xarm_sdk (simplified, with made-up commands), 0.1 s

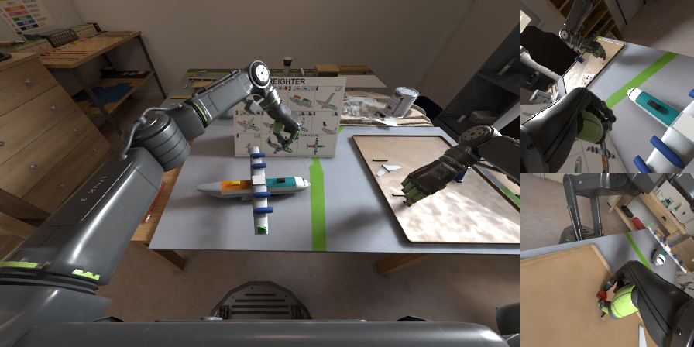R 402 -499 41, -1 0 -100, -44 90 1, 8, tips 15 30 124, 15 63 125, 6 44 74, -10 40 66, -21 39 60. L 552 -86 151, 0 0 -100, 24 97 0, 0, tips 15 -44 119, 23 -47 124, 4 -44 122, -10 -42 59, -21 -41 53. Base. Head 0 49. Camera 100 -3 529, 65 0 -76, 0 -100 0
right.set_servo_cartesian([401.8, -498.9, 40.7, 179.6, -0.2, -153.6])
right.set_gripper_position(72)
right.move_thumb(15.1, 30.3, 124.0)
right.move_index(15.2, 62.7, 125.5)
right.move_middle(6.5, 44.2, 74.4)
right.move_ring(-9.6, 40.4, 65.7)
right.move_little(-21.4, 38.7, 60.0)
left.set_servo_cartesian([552.0, -86.1, 150.7, -179.9, 0.3, 166.1])
left.set_gripper_position(0)
left.move_thumb(14.7, -43.7, 119.0)
left.move_index(23.0, -47.0, 124.0)
left.move_middle(3.5, -44.1, 121.9)
left.move_ring(-10.1, -42.0, 59.0)
left.move_little(-21.5, -40.9, 53.4)
base.move(0.0, 0.0, 0.0)
head.move(-0.1, 49.3)

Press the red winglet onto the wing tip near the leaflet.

right.set_servo_cartesian([401.7, -498.9, 39.7, 179.7, -0.2, -153.7])
right.set_gripper_position(73)
right.move_thumb(15.3, 30.2, 124.0)
right.move_index(14.9, 63.1, 125.5)
right.move_middle(6.4, 44.1, 74.3)
right.move_ring(-9.7, 40.3, 64.8)
right.move_little(-21.2, 38.6, 60.1)
left.set_servo_cartesian([552.0, -85.9, 150.8, -179.9, 0.4, 166.1])
left.move_thumb(15.7, -50.7, 117.0)
left.move_index(22.0, -42.1, 122.0)
left.move_middle(4.5, -41.1, 120.9)
left.move_ring(-9.9, -43.0, 56.0)
left.move_little(-21.5, -41.9, 51.3)
base.move(0.1, -0.1, 0.0)
